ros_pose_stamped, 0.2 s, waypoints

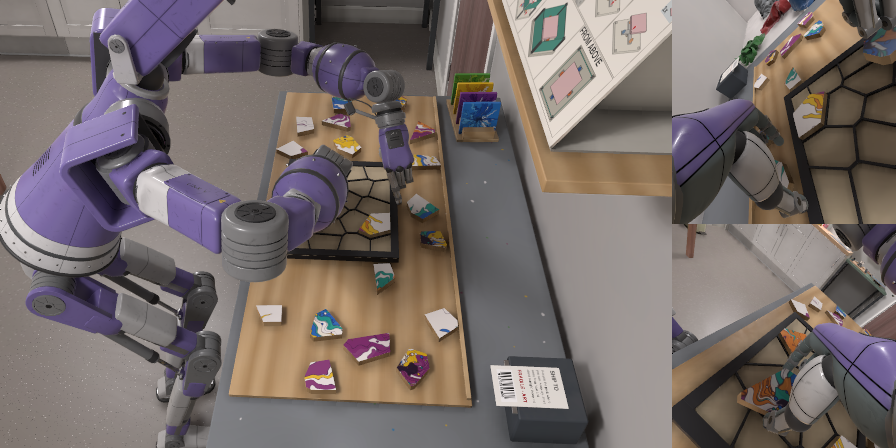R 397 -105 71, -1 0 -100, 1 100 0, 37, tips 15 12 125, 15 83 125, 6 44 64, -10 42 57. L 591 -57 67, 15 -3 -99, 7 100 -2, 46, tips 15 -5 125, 15 -89 125, 6 -44 71, -10 -41 63. Base. Camera 247 -1088 986, 14 71 -69, 98 -20 0
right_pose: {position: {x: 0.3965, y: -0.1046, z: 0.0713}, orientation: {x: -0.003, y: -1.000, z: -0.001, w: 0.004}}
right_gripper: {position: 0.0366}
right_thumb: {thumb_x: 0.0149, thumb_y: 0.0117, thumb_z: 0.1247}
right_index: {index_x: 0.0153, index_y: 0.0826, index_z: 0.1254}
right_middle: {middle_x: 0.0064, middle_y: 0.0441, middle_z: 0.0640}
right_ring: {ring_x: -0.0100, ring_y: 0.0421, ring_z: 0.0566}
left_pose: {position: {x: 0.5911, y: -0.0575, z: 0.0675}, orientation: {x: 0.033, y: 0.996, z: -0.010, w: 0.076}}
left_gripper: {position: 0.0463}
left_thumb: {thumb_x: 0.0150, thumb_y: -0.0049, thumb_z: 0.1246}
left_index: {index_x: 0.0150, index_y: -0.0886, index_z: 0.1253}
left_middle: {middle_x: 0.0061, middle_y: -0.0438, middle_z: 0.0707}
left_ring: {ring_x: -0.0102, ring_y: -0.0414, ring_z: 0.0627}
base: {forward: 0.0000, left: 0.0000, turn_left: 0.000}

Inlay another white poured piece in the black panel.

right_pose: {position: {x: 0.4417, y: -0.0162, z: 0.0694}, orientation: {x: -0.020, y: -1.000, z: -0.004, w: -0.001}}
right_gripper: {position: 0.0224}
right_thumb: {thumb_x: 0.0153, thumb_y: 0.0235, thumb_z: 0.1237}
right_index: {index_x: 0.0161, index_y: 0.0711, index_z: 0.1246}
right_middle: {middle_x: 0.0064, middle_y: 0.0449, middle_z: 0.0628}
right_ring: {ring_x: -0.0100, ring_y: 0.0429, ring_z: 0.0561}
left_pose: {position: {x: 0.6679, y: 0.0367, z: 0.0662}, orientation: {x: 0.089, y: 0.980, z: -0.016, w: 0.180}}
left_gripper: {position: 0.0467}
left_thumb: {thumb_x: 0.0150, thumb_y: -0.0048, thumb_z: 0.1245}
left_index: {index_x: 0.0153, index_y: -0.0887, index_z: 0.1253}
left_middle: {middle_x: 0.0061, middle_y: -0.0437, middle_z: 0.0735}
left_ring: {ring_x: -0.0102, ring_y: -0.0412, ring_z: 0.0649}
base: {forward: 0.0000, left: 0.0001, turn_left: 0.000}
